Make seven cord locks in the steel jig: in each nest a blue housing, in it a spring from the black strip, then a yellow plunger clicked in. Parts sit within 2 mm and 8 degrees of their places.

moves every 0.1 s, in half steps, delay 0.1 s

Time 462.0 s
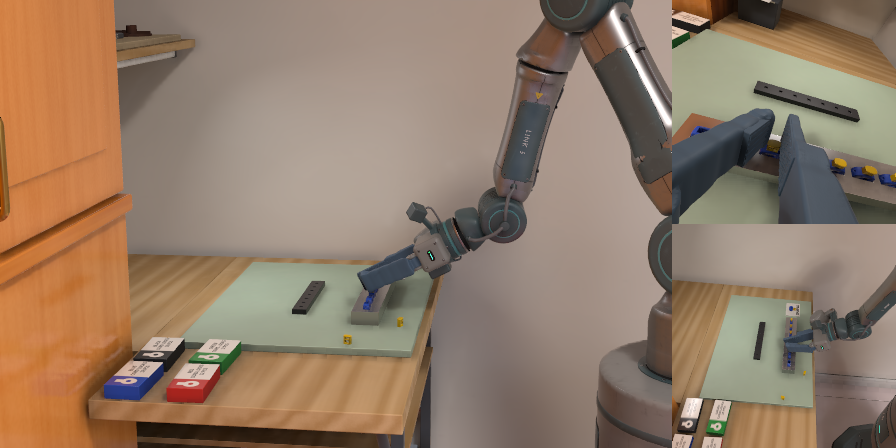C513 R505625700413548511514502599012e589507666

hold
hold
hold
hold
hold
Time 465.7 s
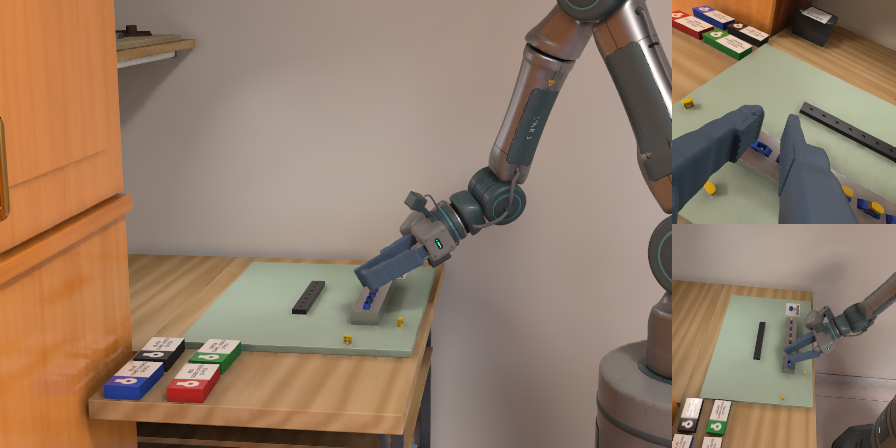C513 R503619683415551483481500598022e592504662

R476520385498418501500
R477524389499422503500
R483528406499434503500
R489526428500448500500
R494520453500466500500
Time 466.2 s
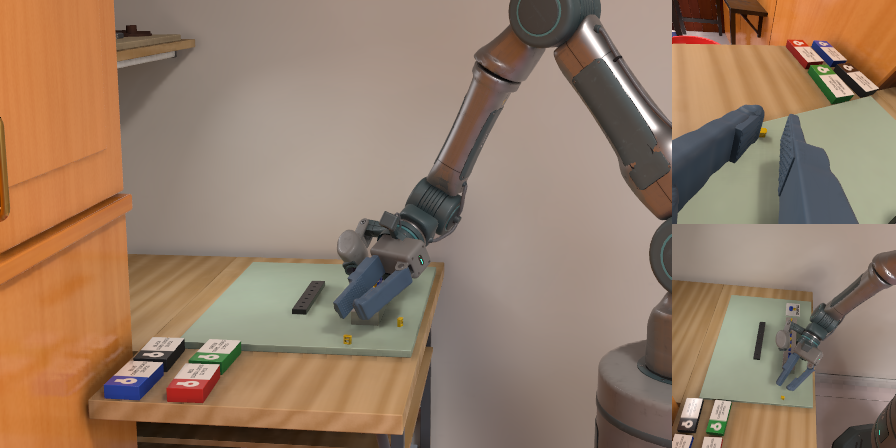C513 R496626653448550431420501560022e573516667

R497514474498480501500
R500506487
R501502496
hold
hold
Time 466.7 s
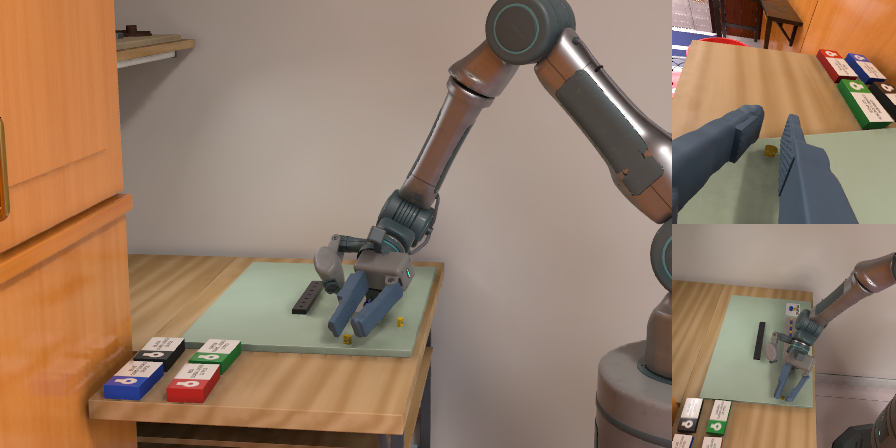C513 R495629648457549424413501550022e569519667

R502504499502500499495
R502512499503502501500
R502512499
R502508499
hold
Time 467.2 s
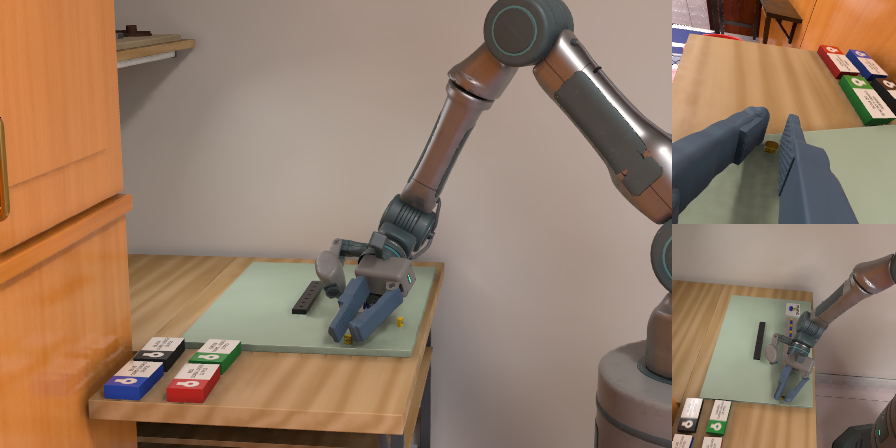C513 R495631648457550425414500550017e568520668

hold
R502498499500500500493
hold
hold
R499496498
R499492498500500500497
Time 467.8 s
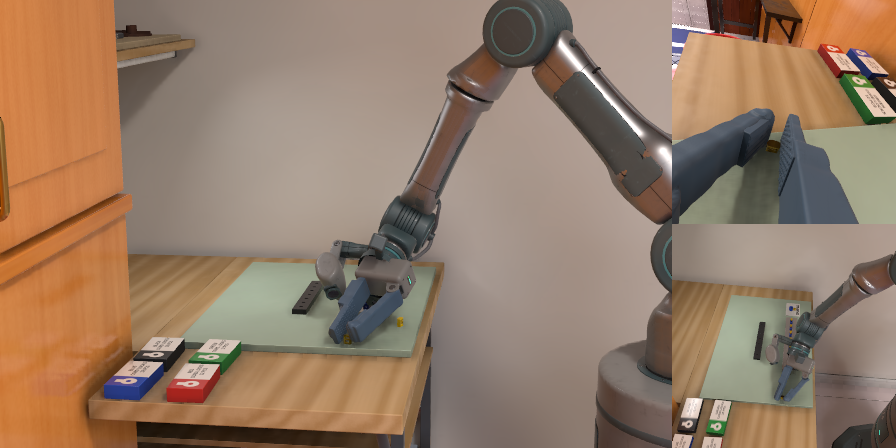C513 R496632648457550425414500550012e568520668

R502484499
R502480499
R502478499
R501482497
R502488499
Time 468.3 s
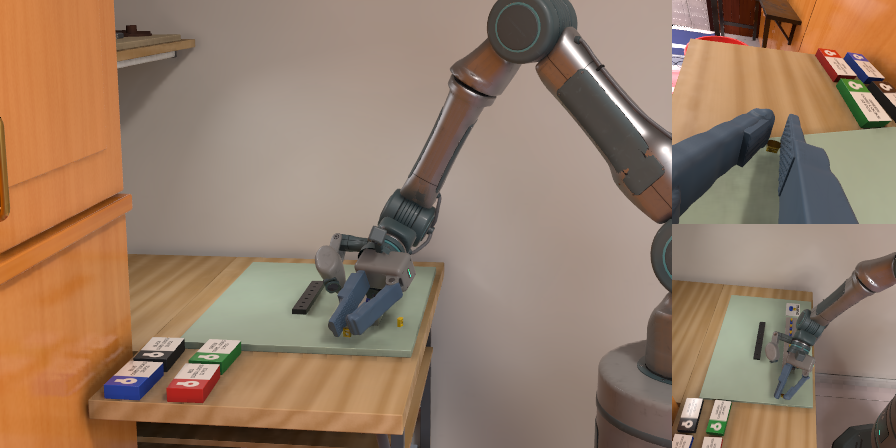C513 R495628648457550425414500550012e570518667

hold
hold
hold
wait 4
R506486517501516502500
R507472538500534506500
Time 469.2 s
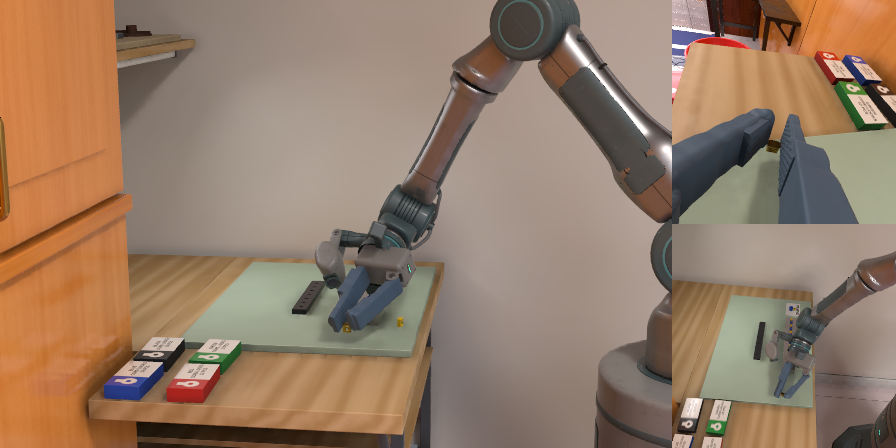C513 R495627648456550425414500551012e572516666

R512464562500552511500
R513470578500564511500
R515478590500574511500
R517484596502578512500
R519490600502580512500
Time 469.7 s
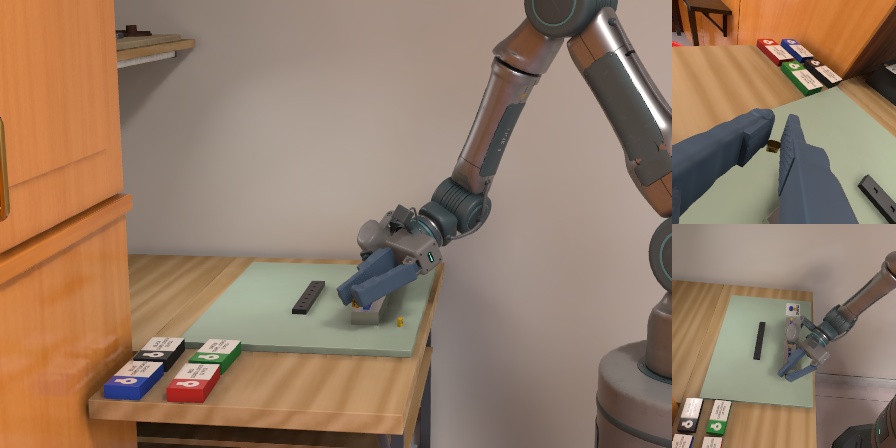C513 R498620665423545455447495585012e584509665

R521498599500578513500
R520506584502568510500
R517512566503554508500
R511512543502536506500
R507510525501522504500
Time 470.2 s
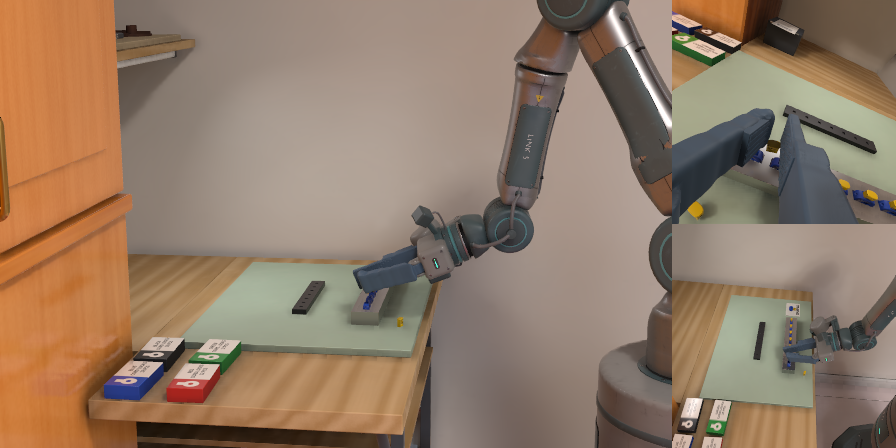C513 R504621690408536514512492599012e585508663

R504504511501512502500
hold
hold
hold
hold
hold
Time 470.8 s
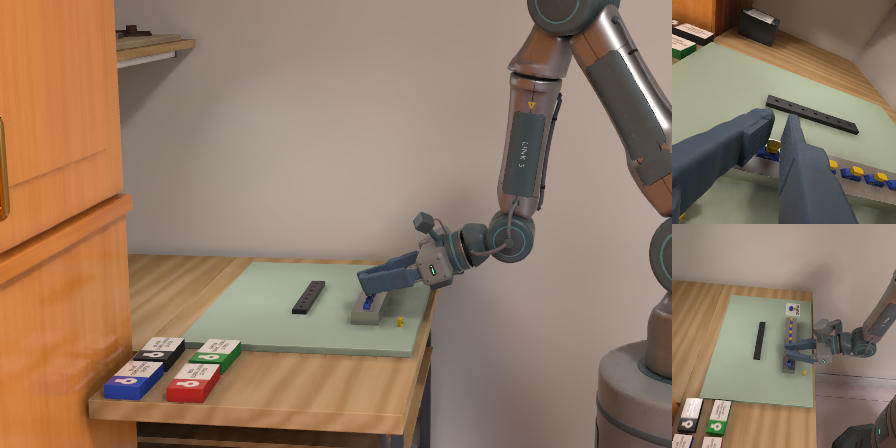C513 R504622692409535521519492598012e583508663

R499502498501498502500
R499506498
R502504499
R505500496
hold
R502500495
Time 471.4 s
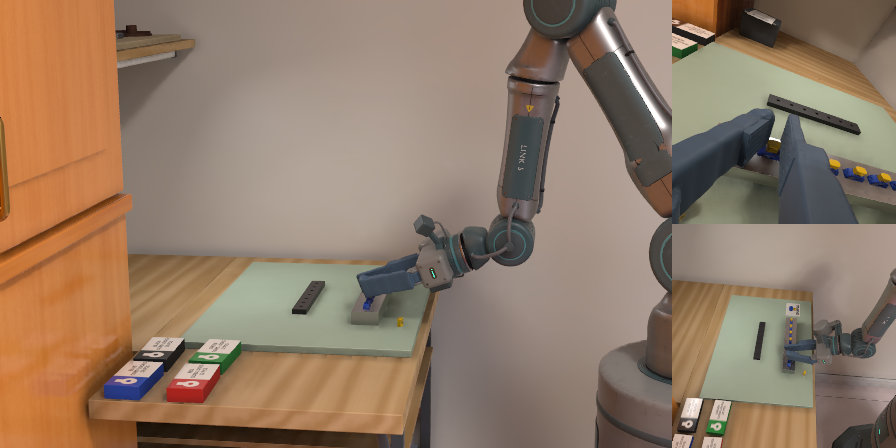C513 R504624692408534520518492598012e582510665

R501500496
R499502498497500499500
R497504499492498490500
R498506501487498481500
R498508501483498476500
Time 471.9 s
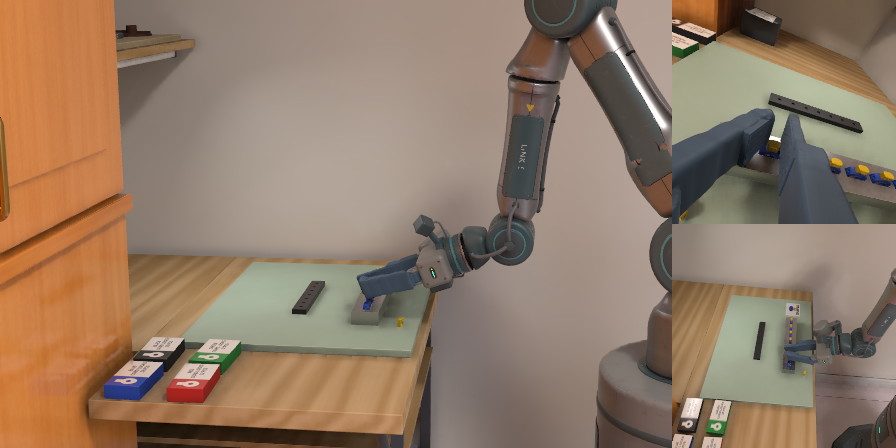C513 R504624692410539518517495598012e585507663

R498508501483500476500
R500506500490500484500
R500502500
hold
hold
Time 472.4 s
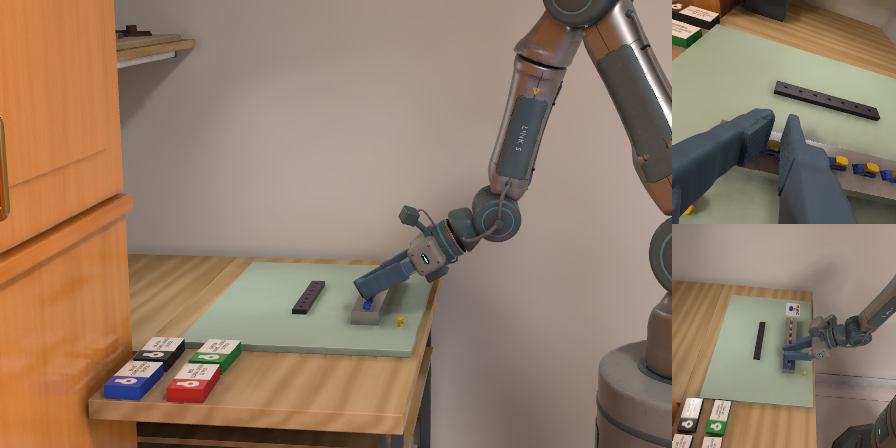C513 R503626692416552513516502599012e588505660

R502498499
R501500497500500500505
hold
hold
hold
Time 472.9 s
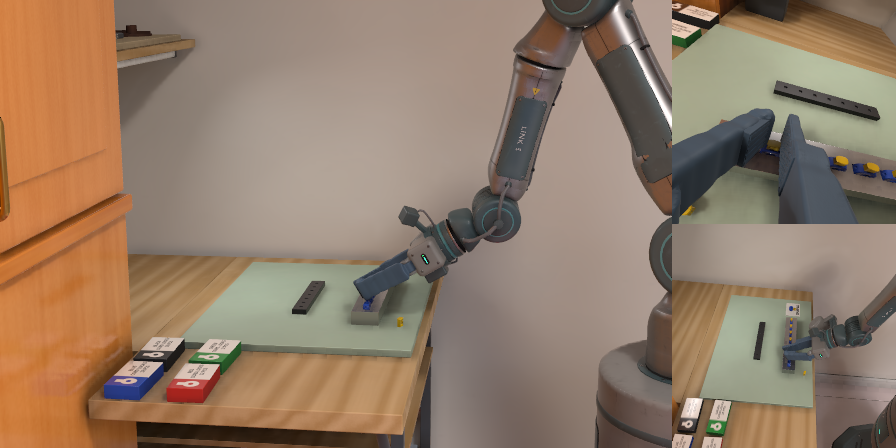C513 R503626692416552513517502599017e588505660

hold
R502498499
R503494501
R503486501
R504476499
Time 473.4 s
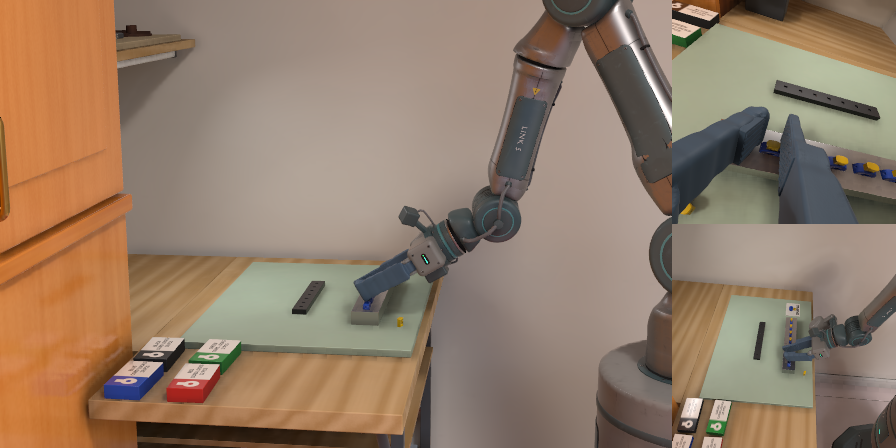C513 R504626692416552513516502599017e589505660

R511476483500498500500
R518482472502496499500
R515494477503496501500
R505502492
R502510499
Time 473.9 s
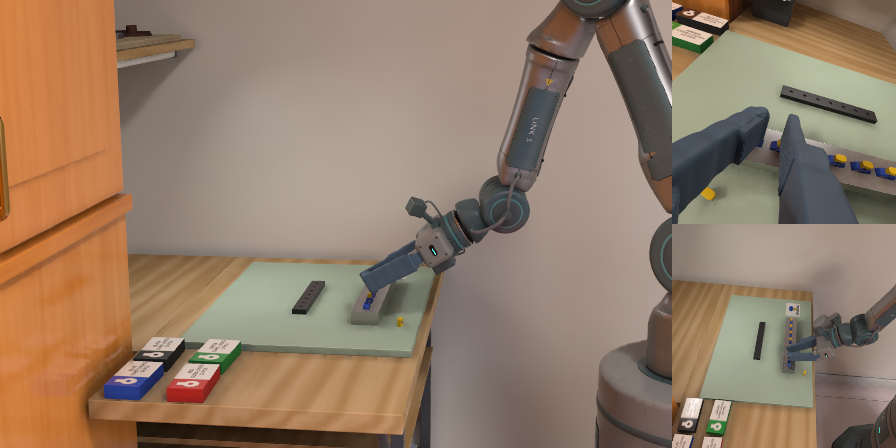C513 R506622689415552512514501599017e592503657

R502508499
R501504497
R501502497
hold
hold
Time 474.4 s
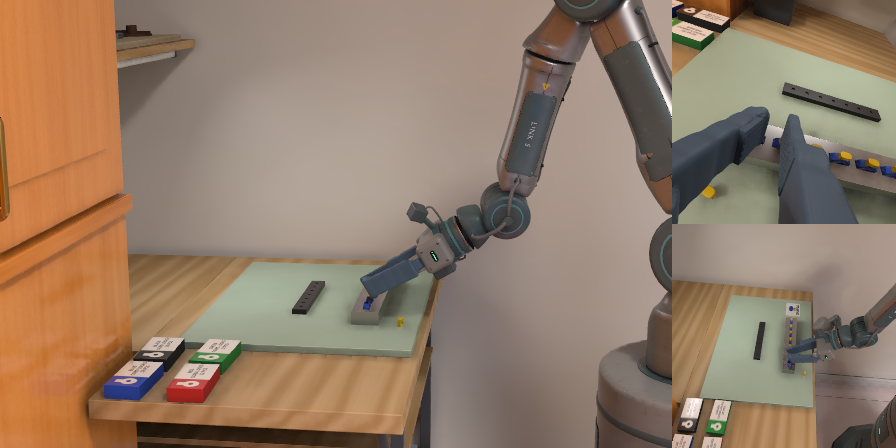C513 R506624689415551512514501599017e591503658

hold
hold
hold
R502496499
R502492499
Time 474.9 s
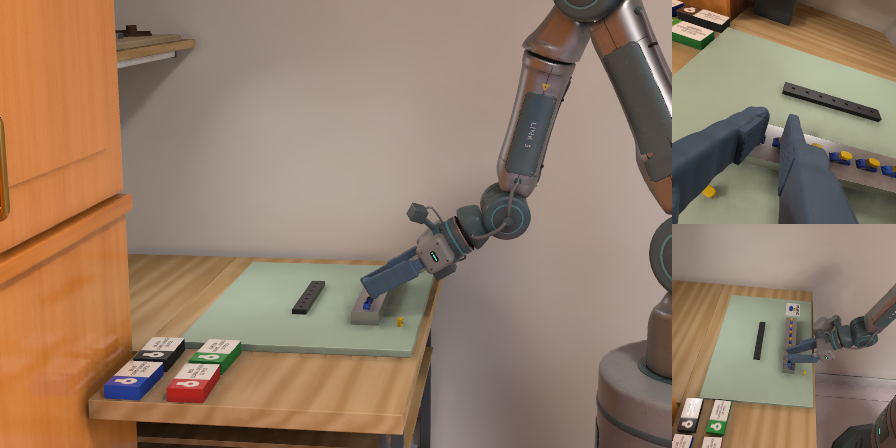C513 R506624689415551512514501599017e591503658

R501486497
R501482497
R502480499
R502482499
R500488500
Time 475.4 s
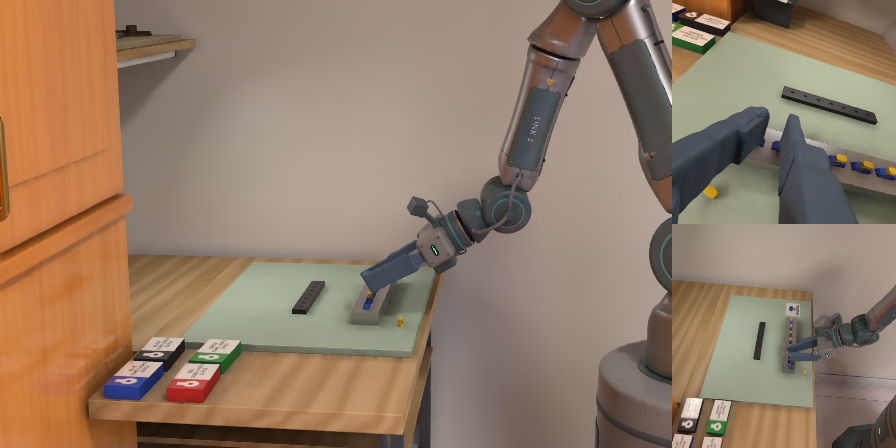C513 R506621689415551512514501599017e593502656

hold
hold
hold
B499504500
B496514500
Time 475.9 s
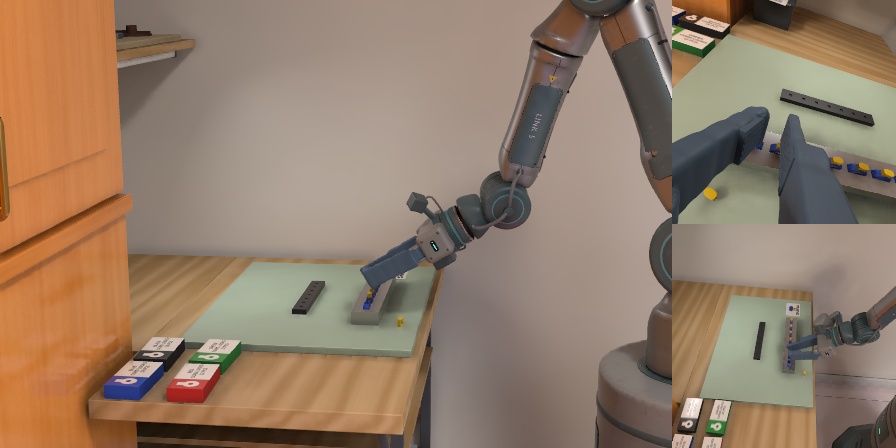C513 R506620689415552512514501599017e594501655

B491529500
B487543500
B484551500
B484553500
B485550500
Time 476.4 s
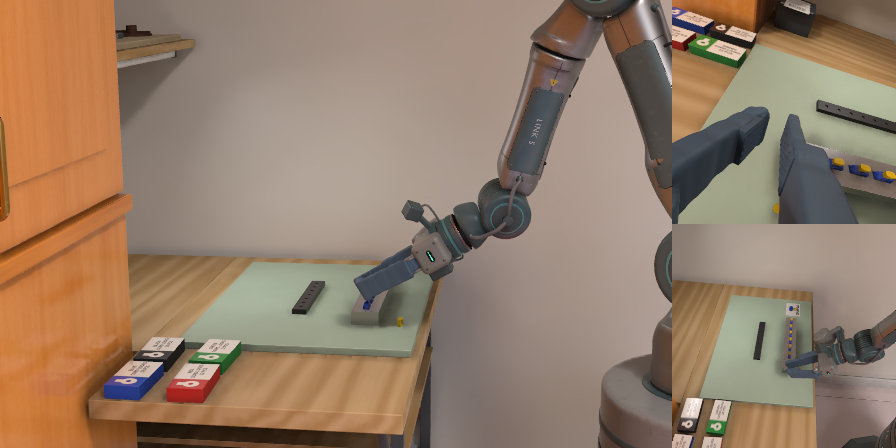C513 R503620665415551512514501599017e591501632

B487543500
B491530500
R503498501 B495515500
hold
hold
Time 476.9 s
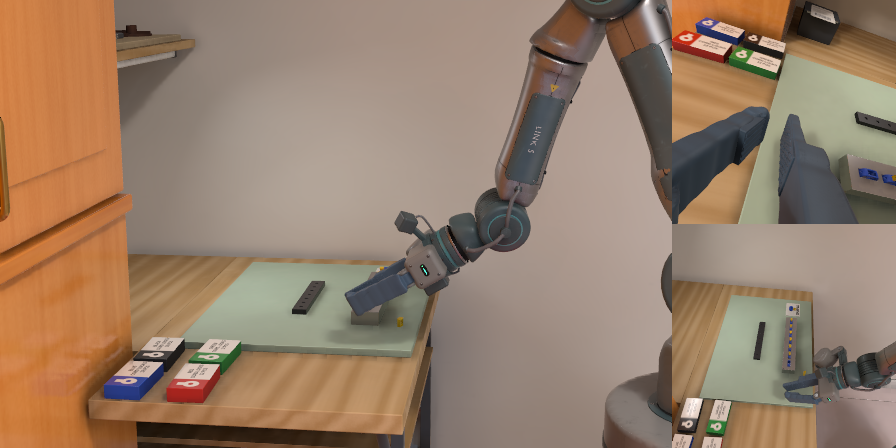C513 R500620652415552512514501599017e588501618

hold
hold
R511502513500506500505
R522508532500512500500
R533514550501518502500
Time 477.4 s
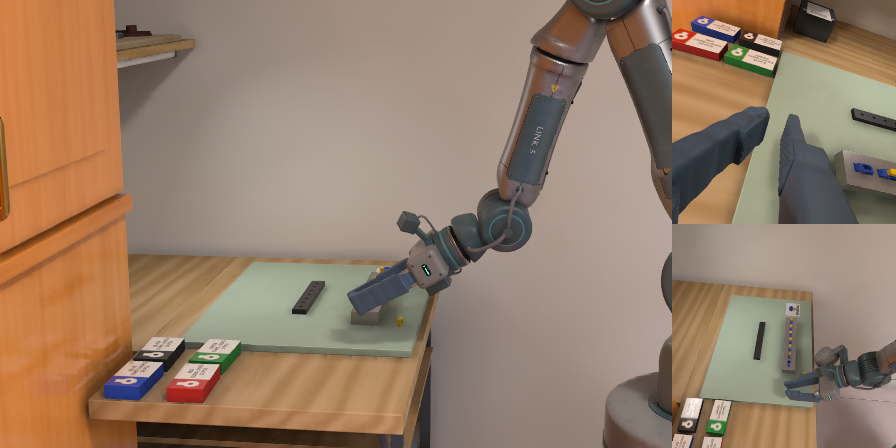C513 R502621655416552515518501598022e588502620

R539520560501524502500
R544524569501528502500
R547524570503528501500
R541522562503524501500
R532516548500520500500
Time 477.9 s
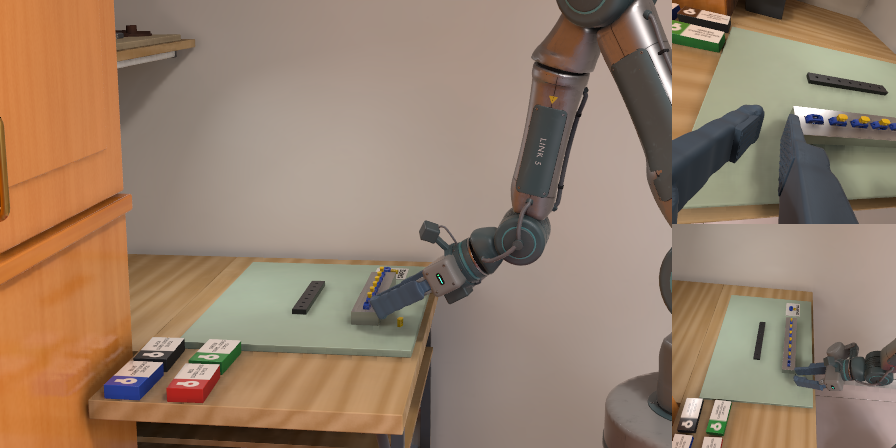C513 R512626671420550532538501593022e587504626

R522510530500514500500
R514506516500508500500
R506502506
hold
hold
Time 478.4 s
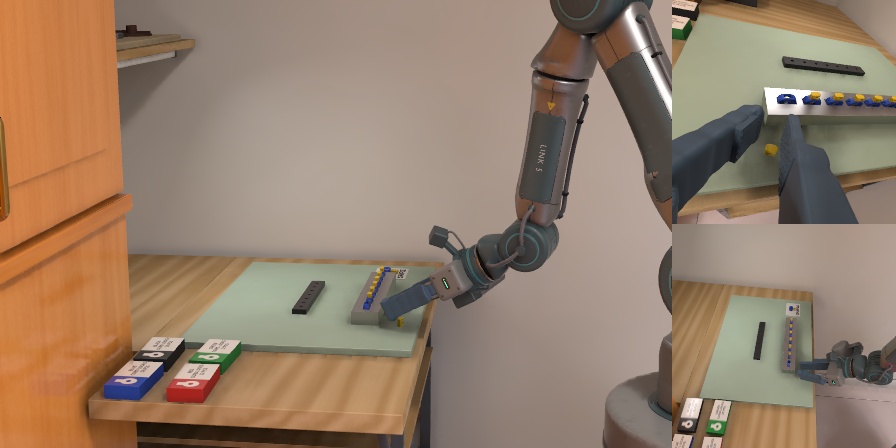C513 R516629678423550539545501589022e586506631

hold
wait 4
R501504496502500499495
R501510496
R501512497
R501510497
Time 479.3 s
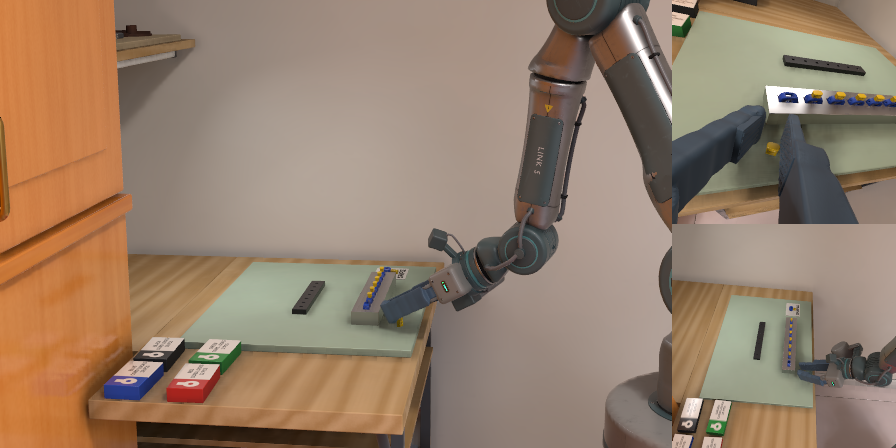C513 R516630677423549540546500589017e585507632

R503510497
R505510496497502499493
hold
R504510494499500498497
R504506494
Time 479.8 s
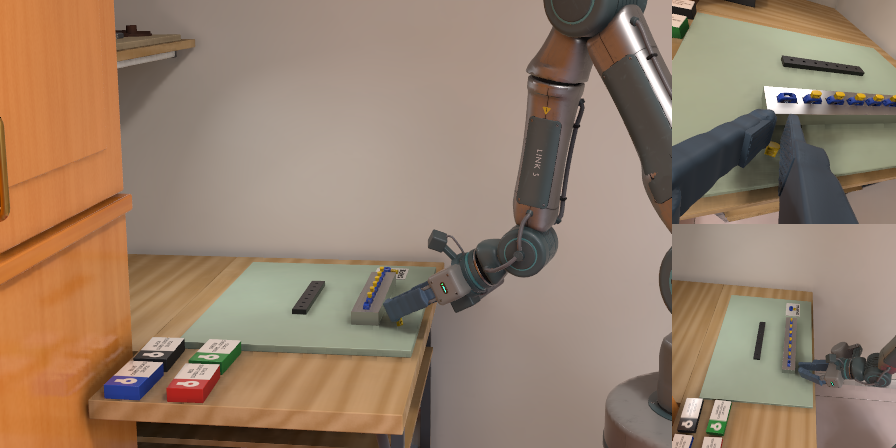C513 R516630678422549540546500589008e584508632

R505504496
R505496496
R505490496
R503484497
R501480497500500500505
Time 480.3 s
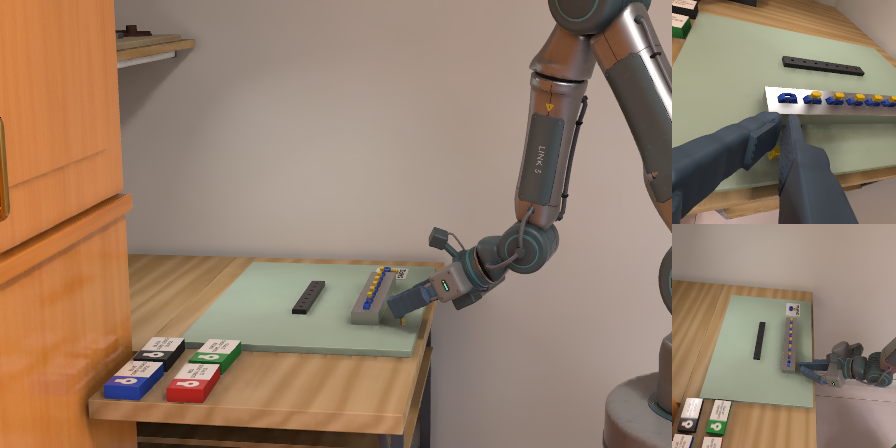C513 R516629677423550540546500589005e585507631

R501486497
hold
hold
hold
R501494497500500500519
R501490497
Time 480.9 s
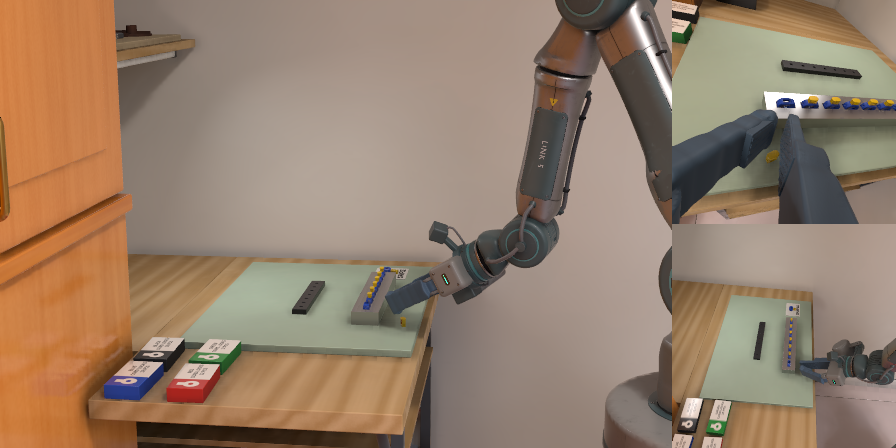C513 R516627677423550540546500589014e587505629

hold
hold
hold
R499498498500490500494
R499500496500478500500
